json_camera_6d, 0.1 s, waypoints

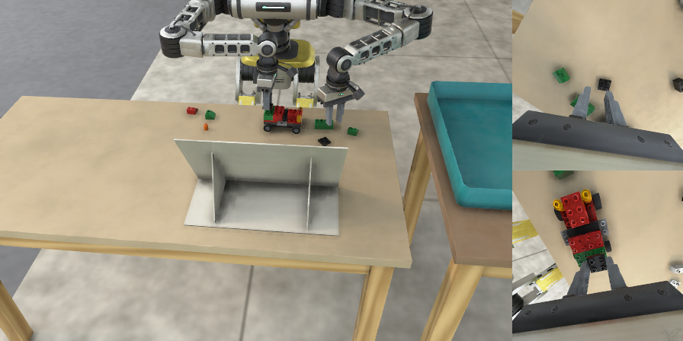R 39 -226 1565, 2 76 66, -20 65 -74, 31. L 247 -162 1487, 3 75 66, -90 30 -31, 26. Base. Camera 948, -3 -76 -65
{"right": {"position": [0.039, -0.226, 1.565], "rotation": [0.979, 0.117, -0.166, -0.202, 0.645, -0.737], "gripper": 0.031}, "left": {"position": [0.247, -0.162, 1.487], "rotation": [0.433, 0.584, -0.687, -0.901, 0.303, -0.310], "gripper": 0.026}, "base": [0.000, 0.000, 0.000]}

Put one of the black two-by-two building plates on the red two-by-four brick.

{"right": {"position": [0.074, -0.225, 1.572], "rotation": [0.986, 0.087, -0.142, -0.165, 0.649, -0.743], "gripper": 0.001}, "left": {"position": [0.247, -0.163, 1.487], "rotation": [0.431, 0.584, -0.688, -0.902, 0.302, -0.309], "gripper": 0.026}, "base": [0.000, 0.000, 0.000]}
